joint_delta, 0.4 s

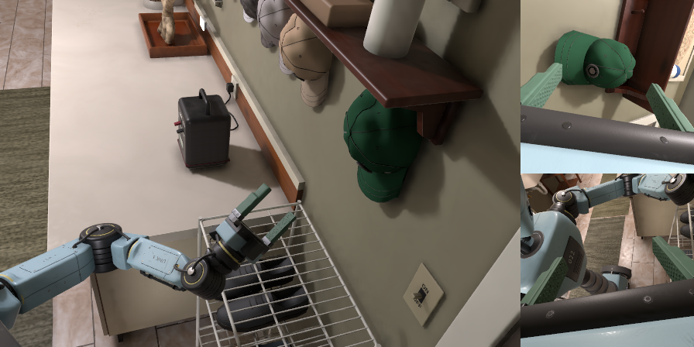R joints 101 37 -48 90 -37 91 -22, 331 -92 1336, -31 79 -52, 95 29 -12, 110. L joints 67 41 -57 103 -44 -65 1, 616 274 1278, 78 26 57, -58 -3 81, 110. Torso joints 251. Camera 316 -304 1908, 31 70 -65, 94 -32 10

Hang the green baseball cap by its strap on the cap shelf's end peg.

done
